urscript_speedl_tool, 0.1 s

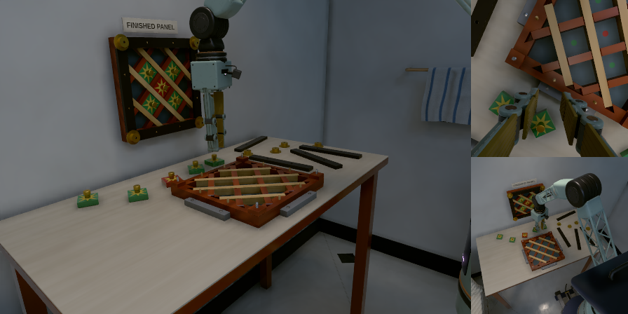R -67 251 992, 1 100 0, -34 0 -94, 38. Base. Camera 359, -1 29 96, 100 3 0

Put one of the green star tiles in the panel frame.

speedl(in_tool([-0.212, 0.015, 0.029, -0.02, 0.01, 0.99]), a=5)
rq_move(200)
set_base([0.000, 0.000, 0.00])
